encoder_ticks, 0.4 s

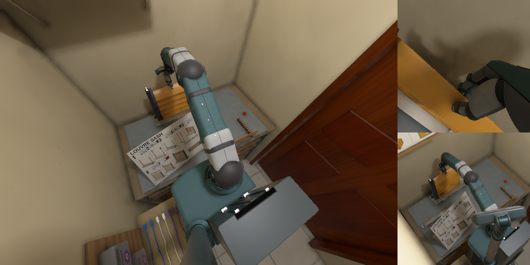R joints 6 54 59 47 -5, 740 -57 1070, -31 -2 -95, 95 -3 -31, 9, tips 15 36 125, 24 60 126, 7 60 126. Torso joints 759. Base. Camera -1 140 1695, 45 -25 -86, -49 -87 0
2114,2667,2718,2587,1990,9,15,36,125,24,60,126,7,60,126,759,0,0,2048

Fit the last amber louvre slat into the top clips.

2114,2671,2704,2597,1990,17,15,31,125,23,63,126,7,63,126,759,0,0,2048
